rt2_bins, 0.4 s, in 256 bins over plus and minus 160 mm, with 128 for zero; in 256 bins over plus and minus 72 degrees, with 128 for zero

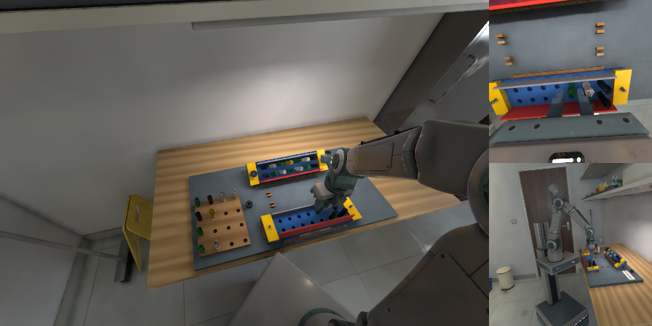R 374 183 101, 0 0 -100, 80 -60 0, 25. Base. Head 40 50. Camera -18 200 672, 49 41 -77, 64 -77 0

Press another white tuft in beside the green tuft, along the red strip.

0 108 164 143 128 128 128 196 128 128 128 128 128
